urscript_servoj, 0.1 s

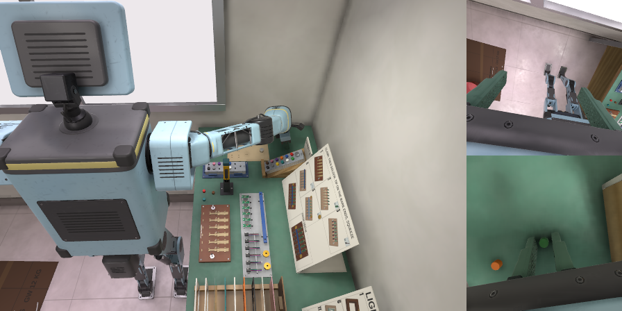R joints 74 60 -102 41 -89 54 -103, 417 -710 16, 0 -26 -97, -100 1 0, 24. L joints -17 145 38 97 137 -83 36, 418 261 475, 0 0 -100, 0 -100 0, 110. Torso joints 512. Base. Camera -574 -401 1146, 63 -2 -77, -3 -100 0
servoj([1.2959, 1.0477, -1.7824, 0.7177, -1.5457, 0.9472, -1.7911]) # right
rq_move(200) # right
servoj([-0.2983, 2.5391, 0.6707, 1.7006, 2.3982, -1.4436, 0.6278]) # left
rq_move(0) # left
set_torso([0.512])
set_base([0.000, 0.000, 0.0000])

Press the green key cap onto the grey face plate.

servoj([1.2874, 1.0400, -1.7799, 0.7050, -1.5408, 0.9414, -1.7963]) # right
set_base([0.000, 0.000, 0.0001])
